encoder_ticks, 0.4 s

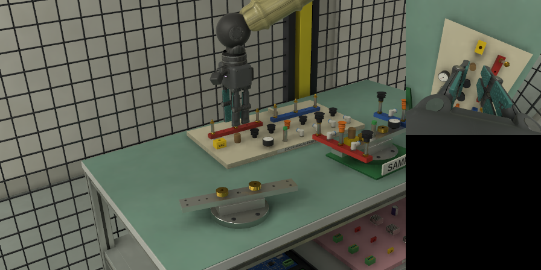R joints 109 18 49 74 -60 -64 -21, 904 -85 91, 1 0 -100, 89 -46 1, 28. Torso joints 642. Base. Camera 298 936 570, 53 -75 -41, -83 -55 -7
3291,2253,2608,2886,1362,1317,1813,28,642,0,0,2048

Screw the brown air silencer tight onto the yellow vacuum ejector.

3263,2243,2589,2878,1358,1349,1813,28,642,0,0,2048
